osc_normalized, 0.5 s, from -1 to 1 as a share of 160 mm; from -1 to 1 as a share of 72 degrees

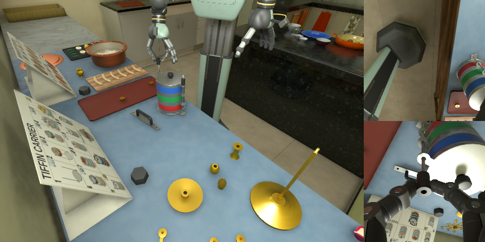R 492 -157 1095, 25 5 -97, -19 98 0, 11, tips 0 -16 144, 23 77 145, 0 13 146, -23 77 145. L 448 244 1182, -1 0 -100, 83 -56 0, 126, tips 0 85 139, 23 -84 140, 0 -84 140, -23 -84 140. Base. Camera 1237 248 1456, -70 -26 -67, -37 93 2

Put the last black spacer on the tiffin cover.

[0.001, -0.001, -0.091, 0.000, 0.000, 0.000, 1.00, 0.000, 0.000, 0.000, 0.000, 0.000, 0.000, 0.000, 0.000, 0.000, 0.000, 0.000, 0.000, 0.000, 0.000, 0.000, 0.000, 0.000, 0.000, -1.00, 0.000, 0.000, 0.000, 0.000, 0.000, 0.000, 0.000, 0.000, 0.000, 0.000, 0.000, 0.000, 0.000, 0.000, 0.000]
